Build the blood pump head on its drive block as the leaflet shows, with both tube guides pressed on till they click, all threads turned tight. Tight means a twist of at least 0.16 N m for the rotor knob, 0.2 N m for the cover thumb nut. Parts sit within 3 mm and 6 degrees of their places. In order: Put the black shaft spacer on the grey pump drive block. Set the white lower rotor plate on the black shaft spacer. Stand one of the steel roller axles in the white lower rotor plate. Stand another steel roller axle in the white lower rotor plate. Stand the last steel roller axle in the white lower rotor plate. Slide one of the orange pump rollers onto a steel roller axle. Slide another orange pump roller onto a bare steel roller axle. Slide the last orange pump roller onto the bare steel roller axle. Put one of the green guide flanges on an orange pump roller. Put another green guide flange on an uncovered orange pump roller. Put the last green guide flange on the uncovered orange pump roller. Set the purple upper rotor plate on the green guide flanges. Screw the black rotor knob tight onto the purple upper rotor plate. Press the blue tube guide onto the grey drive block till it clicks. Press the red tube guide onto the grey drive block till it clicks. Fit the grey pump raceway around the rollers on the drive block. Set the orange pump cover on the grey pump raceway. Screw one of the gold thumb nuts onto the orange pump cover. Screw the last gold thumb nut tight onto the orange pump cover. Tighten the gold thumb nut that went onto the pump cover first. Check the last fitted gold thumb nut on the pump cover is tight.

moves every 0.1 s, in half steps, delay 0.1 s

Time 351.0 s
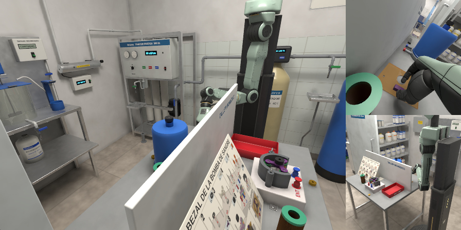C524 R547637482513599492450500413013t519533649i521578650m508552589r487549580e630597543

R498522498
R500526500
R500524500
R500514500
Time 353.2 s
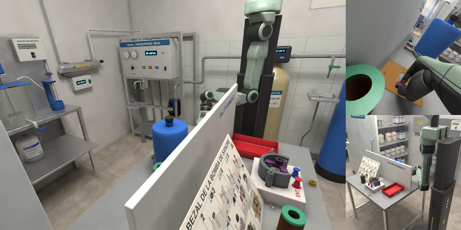C524 R547643481514599492450500413000t519543648i522569650m508553582r487549574e630597543

R500496500t506539481i508461479m500500496r500501497
R500484500
R498468498m500501497r500501497
R489450493498500502500
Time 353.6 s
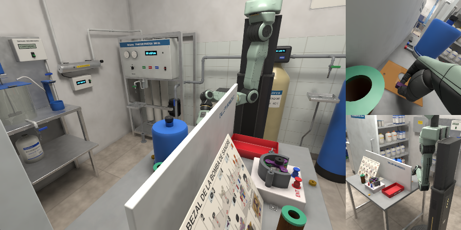C524 R547641481514599492450500413000t519543648i522569650m508553578r487550570e630597543

R477436489496500502500i508461478m500501498r500501498
R463426480494500501500
R453420473490500501500
R448416472490500503500
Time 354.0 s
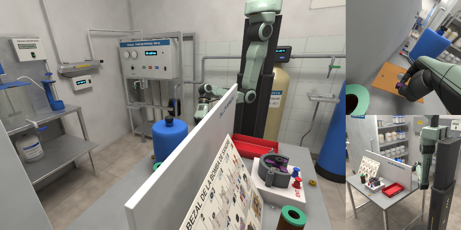C524 R542628479512599489450497413000t517544648i522569650m508554576r487551568e624596540

R451414474490498503500
R454410471490496503500
R456410471490496503500
R458410469492496501500
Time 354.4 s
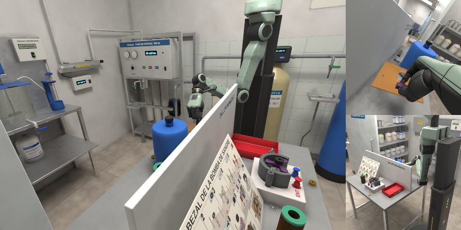C524 R530609472510598482451490413000t517544648i522569650m508554576r487551568e609593535

R462410468492494501500t509538482r499501499
R468406464492492501500
R471408461492490501500
R477408454494486499500
